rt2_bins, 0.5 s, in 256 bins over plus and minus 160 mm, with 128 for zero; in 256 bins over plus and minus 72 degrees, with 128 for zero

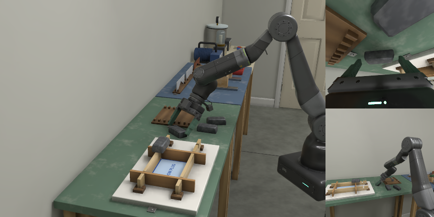R 579 -277 30, 62 13 -78, -20 98 0, 110. Base. Camera 1218 1062 673, -36 -86 -35, -92 39 1

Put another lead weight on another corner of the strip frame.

0 132 129 121 128 128 128 93 128 128 128
